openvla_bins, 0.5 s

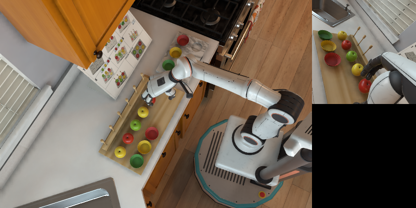R 23 -23 1454, 7 35 93, -98 20 0, 78, tips 21 17 177, 34 116 178, 9 116 178, -14 57 94, -30 55 84. Base. Camera 1460, -8 -35 -93

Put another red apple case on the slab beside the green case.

100 211 101 127 129 132 146 128 128 128 128 128 128 128 128 128 128 128 128 128 128 128 128 128 128
